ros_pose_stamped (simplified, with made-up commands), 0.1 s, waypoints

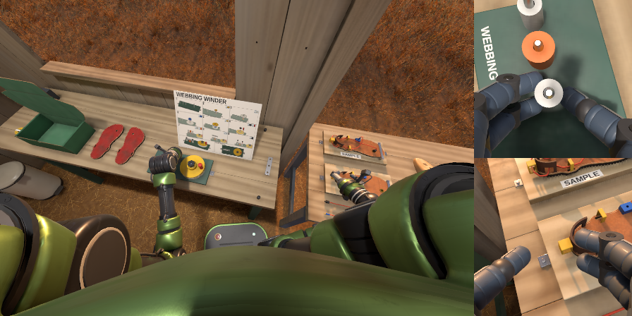R 321 -478 941, 65 -41 -64, -53 -85 0, 37, tips 0 -28 146, 12 26 147, -12 27 146. L 492 316 846, 26 45 -85, 83 -56 -4, 13, tips 0 14 145, 12 -17 147, -12 -16 146. Base. Head -4 62. Camera 96 -4 1584, 47 -3 -88, -7 -100 0
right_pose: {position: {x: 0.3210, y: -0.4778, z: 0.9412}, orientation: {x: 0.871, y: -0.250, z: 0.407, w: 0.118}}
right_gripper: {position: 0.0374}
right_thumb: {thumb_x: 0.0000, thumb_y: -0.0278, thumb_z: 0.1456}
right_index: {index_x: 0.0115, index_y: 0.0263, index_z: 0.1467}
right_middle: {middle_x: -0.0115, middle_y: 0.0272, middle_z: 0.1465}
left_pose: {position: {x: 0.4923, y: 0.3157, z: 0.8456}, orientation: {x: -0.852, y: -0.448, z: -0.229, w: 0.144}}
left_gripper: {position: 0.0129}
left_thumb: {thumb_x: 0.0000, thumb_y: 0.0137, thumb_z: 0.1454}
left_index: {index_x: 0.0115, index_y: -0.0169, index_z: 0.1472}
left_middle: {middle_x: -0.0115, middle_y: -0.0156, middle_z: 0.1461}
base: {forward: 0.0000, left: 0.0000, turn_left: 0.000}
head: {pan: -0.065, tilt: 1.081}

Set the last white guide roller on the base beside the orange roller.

right_pose: {position: {x: 0.3216, y: -0.4768, z: 0.9416}, orientation: {x: 0.873, y: -0.246, z: 0.405, w: 0.118}}
right_gripper: {position: 0.0375}
right_index: {index_x: 0.0115, index_y: 0.0268, index_z: 0.1462}
right_middle: {middle_x: -0.0115, middle_y: 0.0283, middle_z: 0.1465}
left_pose: {position: {x: 0.4920, y: 0.3157, z: 0.8358}, orientation: {x: -0.854, y: -0.443, z: -0.232, w: 0.144}}
left_gripper: {position: 0.0000}
left_thumb: {thumb_x: 0.0000, thumb_y: 0.0067, thumb_z: 0.1424}
left_index: {index_x: 0.0115, index_y: -0.0069, index_z: 0.1433}
left_middle: {middle_x: -0.0115, middle_y: -0.0115, middle_z: 0.1450}
base: {forward: 0.0000, left: 0.0003, turn_left: 0.000}
head: {pan: -0.069, tilt: 1.081}
